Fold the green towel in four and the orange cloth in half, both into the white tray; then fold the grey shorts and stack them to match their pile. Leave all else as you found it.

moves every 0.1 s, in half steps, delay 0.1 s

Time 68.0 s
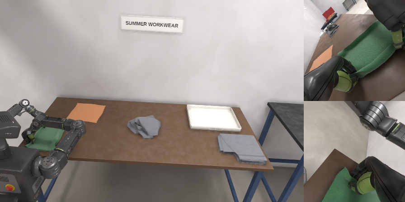C531 R297786552501600500401501511011t515529625i521554626m504555626r487553622l472555609e395735536 L299787601502600500401502511001t517454620i519437625m504440625r488442622l472441609e243755543

Ri500493499m500493499r500494499l500494500
Ri500493498m500493499 L500506498i500524491l500501500
Rt502519495i499490496m501494496 Lm500511496r500502500l500501500
Rt504535487i498484492m501490493 Lt502474485
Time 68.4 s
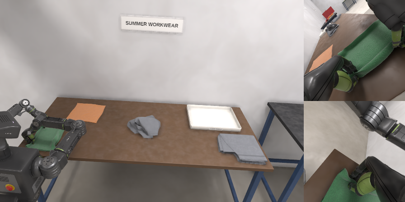C531 R297786552500600500401500511008t514527625i521549625m504551627r487547622l472549609e395736536 L299787601503600500401503511000t520455620i524438626m504441625r488444622l472442609e243755543

Rt506547478i497478489m501487492 Li495524490l500501500
Ri497478488 Lt500472484m501510495r500502500l500502500
Rt507543478 Li497525490
Rt506543478m498485493
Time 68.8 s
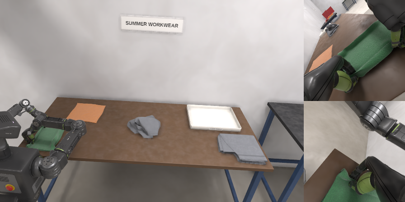C531 R297786552500600501401500511004t514532624i522551626m508552626r487548622l472549609e395736536 L300787601502600500401502511000t517454620i515437625m503443624r488446622l472444609e243755543

Rt506543478i496475488
hold
Ri496475487
Rt507544477i496475487m499484492 Lm501510496
R500502498 L498504500i504526490
R500500498t507544477 L498500500
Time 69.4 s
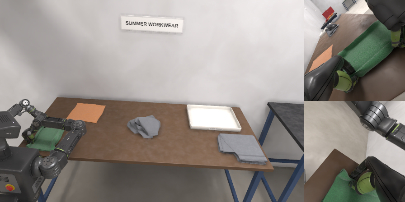C531 R297786552500600500401500511004t514532625i522550626m505551627r487548622l472549609e395736536 L300787601502600500401502511000t517454620i516437626m503443624r488446622l472444609e243755543

R502498499 L500498498
R502494499t507545477 L500494498501498504500r500501499l500501500
R500488498 L499490498t503472483m502510495
R500484498 L500486498
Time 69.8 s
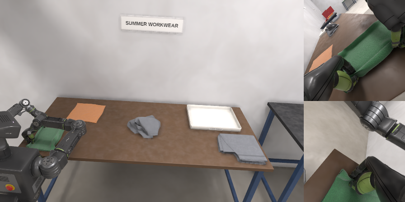C531 R297785553500600500401500511004t514532625i522550626m503551627r487548622l472549609e395735536 L299786601501600500401501511000t517454620i516437626m503443625r488447622l472445609e243754543

R501480496m502484491 L500480498
R503478497 L503476497i503526489
R503474497 L503472497502500500500e499478504
R500468498 L503468497e501478504
